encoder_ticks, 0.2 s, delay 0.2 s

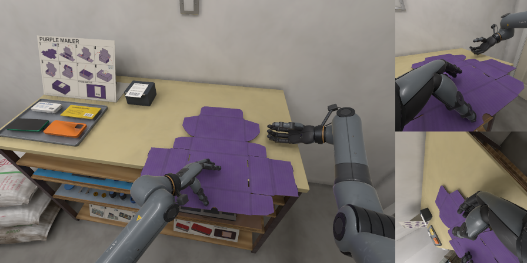R joints 43 16 19 51 66 -86 67, 706 -189 940, 3 99 11, 48 8 -87, 36, tips 17 21 124, 26 73 125, 6 73 124, -15 73 121. L joints -13 16 -29 123 25 -43 24, 467 22 875, 10 -63 -77, -95 16 -25, 96, tips 17 13 122, 29 -106 123, 6 -107 125, -18 -107 121. Torso joints 687. Base. Camera 131 13 1445, 70 11 -70, 15 -99 0
2536,2228,2269,2628,2800,1073,2808,36,17,21,124,26,73,125,6,73,124,-15,73,121,1899,2236,1720,3453,2327,1557,2319,96,17,13,122,29,-106,123,6,-107,125,-18,-107,121,687,0,0,2048

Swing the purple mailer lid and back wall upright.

2533,2227,2269,2633,2799,1073,2809,36,16,20,124,26,73,125,6,73,124,-15,73,121,1850,2246,1695,3434,2305,1717,2237,96,17,13,122,29,-106,123,6,-107,125,-18,-107,121,687,0,0,2048
